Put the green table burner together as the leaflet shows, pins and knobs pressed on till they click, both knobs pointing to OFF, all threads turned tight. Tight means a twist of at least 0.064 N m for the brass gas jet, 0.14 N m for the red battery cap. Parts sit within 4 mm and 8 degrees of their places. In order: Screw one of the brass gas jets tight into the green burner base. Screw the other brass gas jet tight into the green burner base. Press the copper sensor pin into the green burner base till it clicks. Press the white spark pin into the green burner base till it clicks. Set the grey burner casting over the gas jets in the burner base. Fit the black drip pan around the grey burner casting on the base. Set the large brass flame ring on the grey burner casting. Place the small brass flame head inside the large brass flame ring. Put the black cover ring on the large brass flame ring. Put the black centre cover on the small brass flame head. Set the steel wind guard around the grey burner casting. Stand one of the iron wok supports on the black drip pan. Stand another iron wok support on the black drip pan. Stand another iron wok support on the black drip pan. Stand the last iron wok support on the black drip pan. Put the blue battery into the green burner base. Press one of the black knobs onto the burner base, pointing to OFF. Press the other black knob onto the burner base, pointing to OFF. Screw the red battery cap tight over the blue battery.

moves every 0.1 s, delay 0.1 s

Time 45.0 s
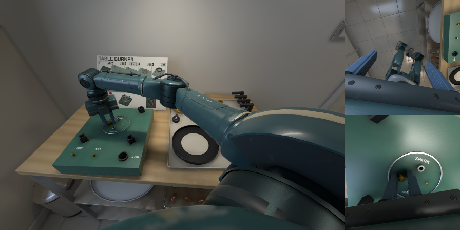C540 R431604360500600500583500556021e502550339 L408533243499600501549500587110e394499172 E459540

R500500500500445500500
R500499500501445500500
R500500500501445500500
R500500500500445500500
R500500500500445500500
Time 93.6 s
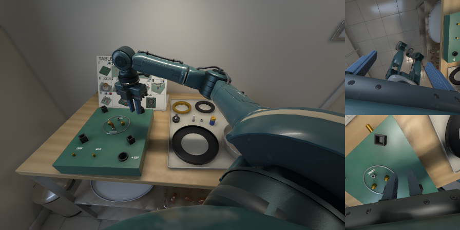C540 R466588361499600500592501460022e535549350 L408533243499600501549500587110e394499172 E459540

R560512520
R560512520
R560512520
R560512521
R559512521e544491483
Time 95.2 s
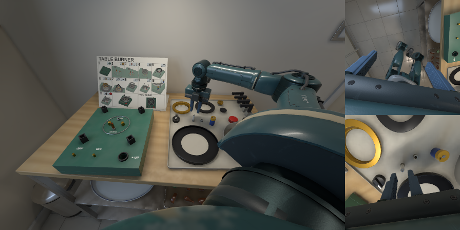C540 R531604383499600500592500460025e588545335 L408533243499600501549500587110e394500172 E459540

R500518500500500499500
R499522500
R499521500
R500519500
R500517500
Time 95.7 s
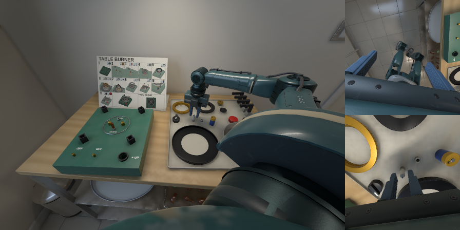C540 R531612383500600500592500460025e587547335 L408533243499600501549500587110e394500172 E459540

R500511500
hold
hold
R500499500500500500475
hold
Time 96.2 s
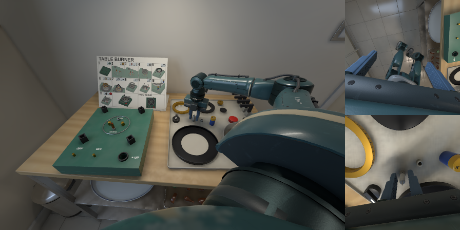C540 R531617383500600500592500460025e587548335 L408533243499600501549500587110e394500172 E459540

hold
hold
hold
hold
R500489500
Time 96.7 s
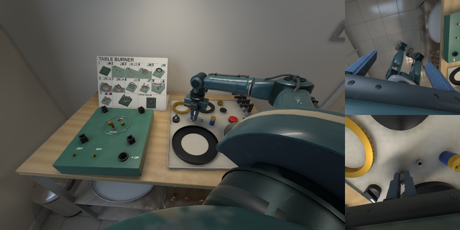C540 R531617383500600500592500460010e587548335 L408533243499600501549500587110e394500172 E459540

R498476499
R487464497
R473461495
R454470492
R441483490e461506522
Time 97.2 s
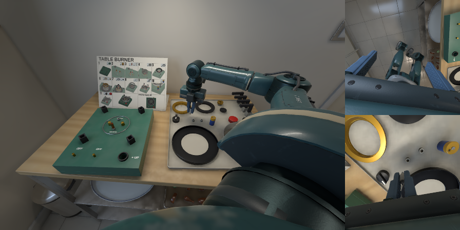C540 R523602382500600500591500460010e585547337 L408533243499600501549500587110e394500172 E459540

R435491489
R434492489
R433492488
R433492488
R433492489
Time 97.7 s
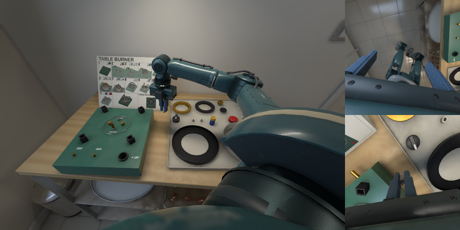C540 R488597376500600500591499460010e560551347 L408533243499600501549500587110e394500172 E459540

R434492489
R434492489e439494499
R434492489500499501500e438491494
R436493489e439491488
R441496489e441490484
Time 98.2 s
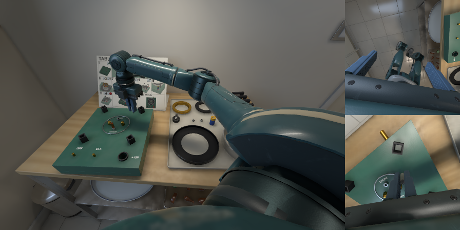C540 R456593370500600499592499460010e527549348 L408533243499600501549500587110e394499172 E459540

R459505493e459495486
R479514497e480505491
R494512500e495506497
R499505500
hold
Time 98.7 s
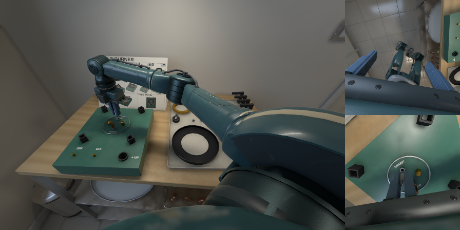C540 R438596367500600500592500460010e508548342 L408533243499600501549500587110e394499172 E459540

hold
R501505501
R501509502
R500510501
R500509500
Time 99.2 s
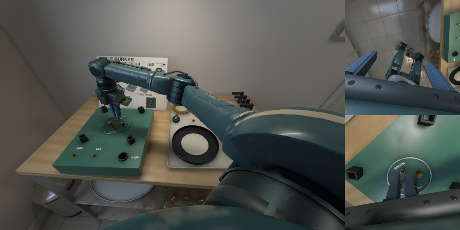C540 R438598368500600500592500460010e508549342 L408533243499600501549500587110e394500172 E459540

R500509500
R500509500
R500507500
hold
R500506500
hold
R500507500
R500510500
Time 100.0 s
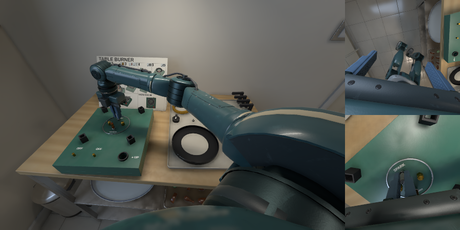C540 R438600368499600500592500460010e508551342 L408533243499600501549500587110e393500173 E459540

R500514500
R500516500
R500517500
R500518501
hold
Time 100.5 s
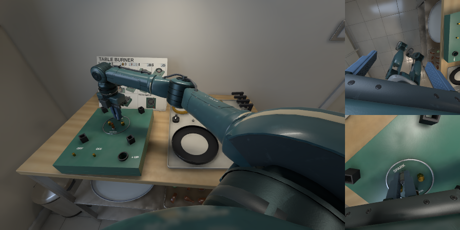C540 R438601368499600500592501460010e508552343 L408533243499600501549500587110e393500173 E459540

hold
R500513500
R500509500
R500504500
R500500500
R500499500500500500500
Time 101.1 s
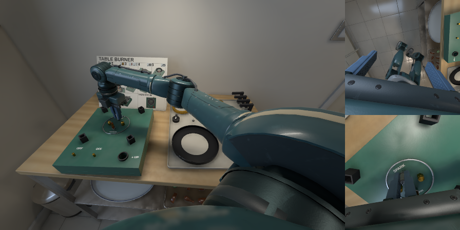C540 R438601368500600500592500460010e508551342 L408533243499600501549500587110e393500173 E459540

hold
hold
R500499500500500500512
hold
hold
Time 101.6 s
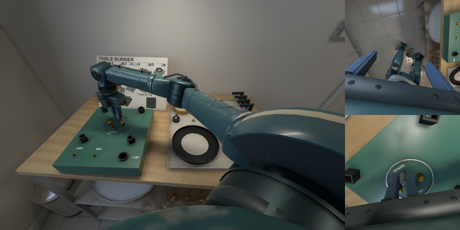C540 R438601368500600500592500460019e509551342 L408533243499600501549500587110e394499172 E459540

hold
R500494500
R500483500
R504470499
R512459498
R529464496500500500503e531487513
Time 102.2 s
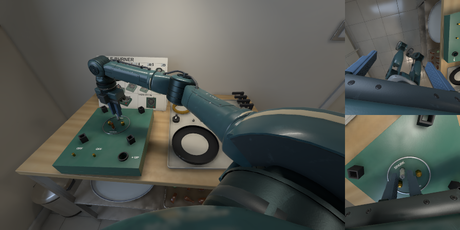C540 R438596367500600500592500460022e509548343 L408533243499600501549500587110e394500172 E459540

R548482493e553498517
R562500491
R567508489
R568510488500499499503
R568510489
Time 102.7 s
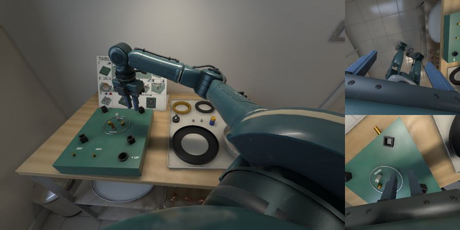C540 R463586363499600500592501460025e535548350 L408533243499600501549500587110e394500172 E459540

R568511489
R568511489
R568511488499500499504
R568511489
R567511489499499500500
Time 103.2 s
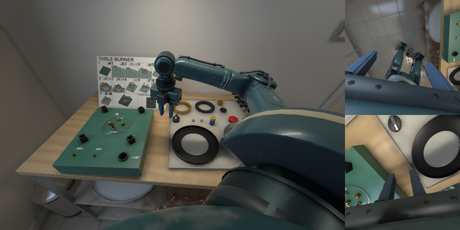C540 R499590358500600501592501461032e572549344 L408533243499600501549500587110e394500172 E459540

R567510489
R567509489500499499503
R567509489500500499500e548470447
R567509489
R567509489
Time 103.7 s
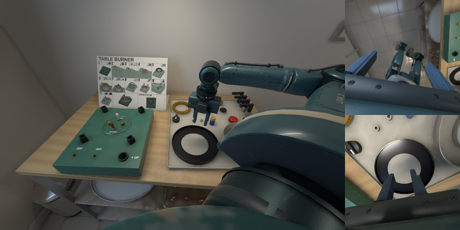C540 R535595352500600501593500462035e603536320 L408533243499600501549500587110e394500172 E459540

R567510489499499500504
R567509490
R565509490e512483449
R563508490e508489455
R551510492e505495467
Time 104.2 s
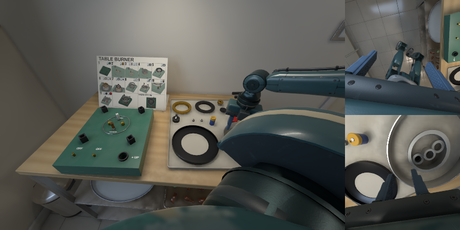C540 R567600347499600500593501463039e615522290 L408533243499600501549500587110e394500172 E459540

R533513495e502497483
R516512498500499499503
R506506499
R501502500
R500500500
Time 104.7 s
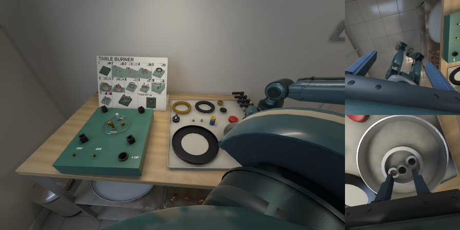C540 R586605343500600500593500464042e616521281 L408533243499600501549500587110e394500172 E459540

hold
hold
hold
R499511501
R499521502
R500524501
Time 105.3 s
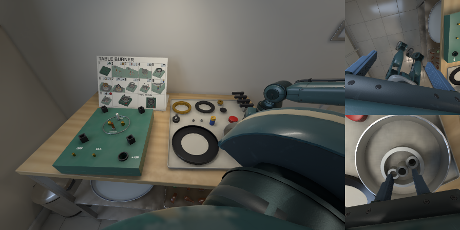C540 R586608343500600500593500464042e616521282 L408533243499600501549500587110e394500172 E459540

R500519500
R500511500
hold
hold
R500500500500499500460
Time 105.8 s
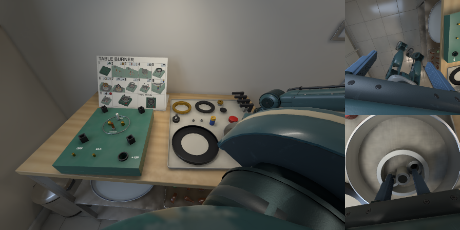C540 R586615344500600500593500464042e616523286 L408533243499600501549500587110e394499172 E459540

R500500500500499500460
R500500500500500500464
hold
hold
hold
R500489500
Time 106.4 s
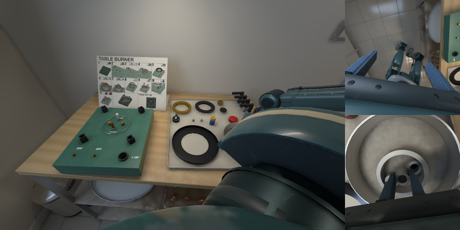C540 R586615344500600500593500464029e616523286 L408533243499600501549500587110e394500172 E459540

R497478500e501497490
R486467501e501497492
R473462502e499498501
R456470504e498502516
R444482506e495507533
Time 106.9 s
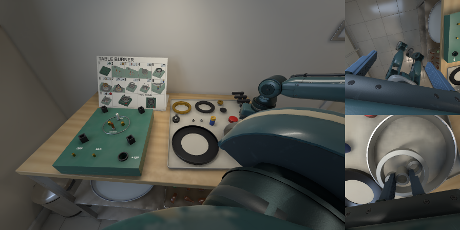C540 R580603344500600500593500464029e616521284 L408533243499600501549500587110e394500172 E459540

R437489507500500500500e491514546
R436491507
R437491507
R437491506
R437490507
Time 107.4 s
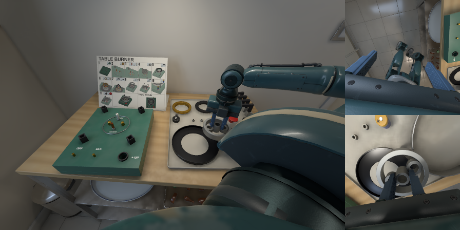C540 R545596348501600500593499464029e610529307 L408533243499600501549500587110e394500172 E459540

R437490507
R437490507
R436490506
R436490506e440521541
R436491506e437516534
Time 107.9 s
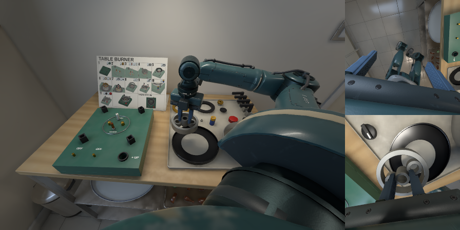C540 R511591352500600500593500464029e587545335 L408533243499600501549500587110e394499172 E459540

R437490507e436512527
R437491506500501501500e437509520
R436491506e436500515
R436490506e438491510
R437490506e437486505
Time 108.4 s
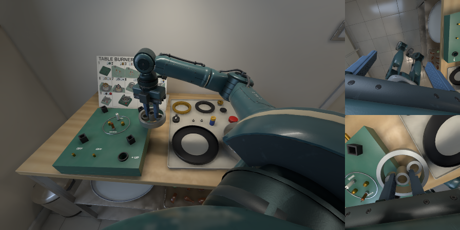C540 R477587355500600500593499463029e553550349 L408533243499600501549500587110e394499172 E459540

R437490507
R437491507
R439493506
R450506505
R464519504
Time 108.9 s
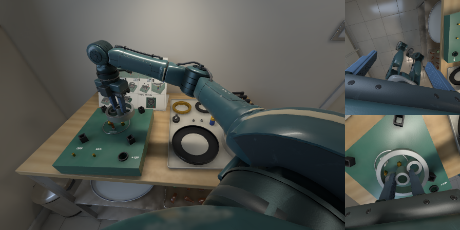C540 R445583359500600500593500463029e520544347 L408533243499600501549500587110e394499172 E459540

R481526504
R494523502
R500514501
R501504500500500500500
hold
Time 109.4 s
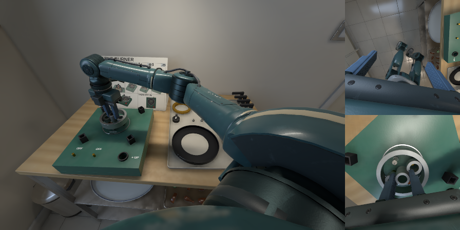C540 R438593359500600500593500463029e510548343 L408533243499600501549500587110e394500172 E459540

hold
R500504501
R500509501500501500500
R500512501
R500510501
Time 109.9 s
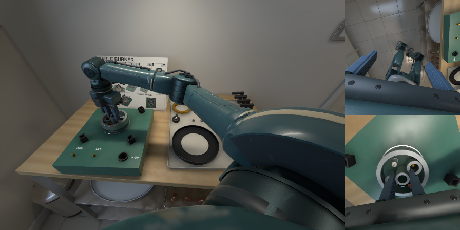C540 R438596360500600500593500462029e510549343 L408533243499600501549500587110e394500172 E459540

R501510500
R500509500
R500505500
hold
hold
R500501500501500500510
